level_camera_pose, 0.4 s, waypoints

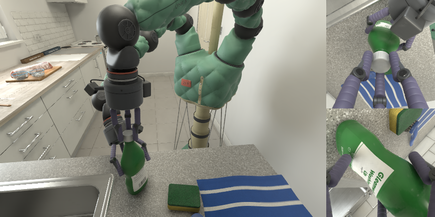R -101 408 311, 45 64 -63, 89 -39 24, 88. L -98 267 307, -6 100 -6, -14 5 99, 29. Camera 1400, -1 53 85, 100 3 0
R475602328545564437589461524088 L475567327494600494486505599029

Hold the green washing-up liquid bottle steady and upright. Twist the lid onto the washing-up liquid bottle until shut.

R475602328545564437589461525080 L475567327500600500486500599000
